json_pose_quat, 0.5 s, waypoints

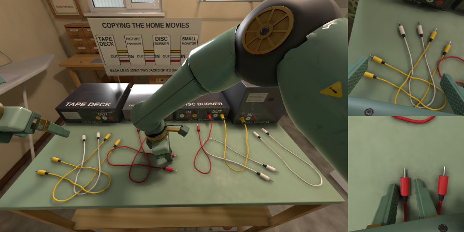R 456 18 16, 3 -25 -97, -99 -11 0, 26. L 426 366 171, 43 -1 -90, -1 -100 1, 110. Base. Head 0 41. Camera 179 0 452, 75 0 -66, 0 -100 0
{"right": {"position": [0.456, 0.018, 0.016], "rotation": [0.085, 0.738, -0.663, 0.093], "gripper": 0.026}, "left": {"position": [0.426, 0.366, 0.171], "rotation": [0.004, 0.975, -0.003, 0.222], "gripper": 0.110}, "base": [0.000, 0.000, 0.000], "head": [0.000, 0.722]}

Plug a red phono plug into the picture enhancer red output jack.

{"right": {"position": [0.455, 0.018, 0.016], "rotation": [0.082, 0.738, -0.664, 0.090], "gripper": 0.000}, "base": [0.000, 0.000, 0.001]}
